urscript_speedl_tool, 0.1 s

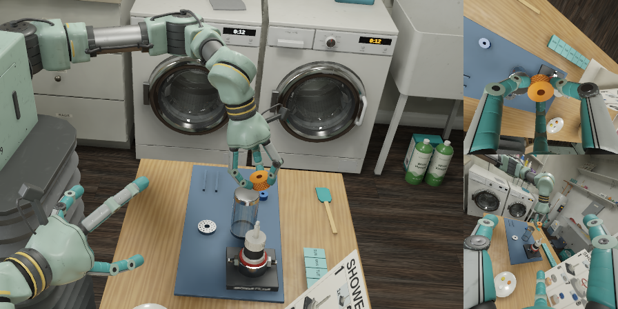R -133 556 592, 53 12 84, 85 0 -53, 142, tips 0 -82 147, 71 41 147, -71 41 147. L 111 708 888, 31 93 -16, 78 -35 -51, 37, tips 0 26 146, 24 -13 146, -23 -13 146. Camera 899, 4 59 81, 100 -7 0

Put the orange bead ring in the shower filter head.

speedl(in_tool([-0.001, 0.002, -0.004, 0.00, 0.00, 0.00]), a=5) # right
rq_move(0) # right
set_thumb([0.000, 0.000, 0.000]) # right
set_index([0.000, 0.000, 0.000]) # right
set_middle([0.000, 0.000, 0.000]) # right
speedl(in_tool([-0.174, 0.095, 0.052, 0.63, -0.37, -0.08]), a=5) # left
rq_move(215) # left
set_thumb([0.000, 0.000, 0.000]) # left
set_index([0.000, 0.000, 0.000]) # left
set_middle([0.000, 0.000, 0.000]) # left
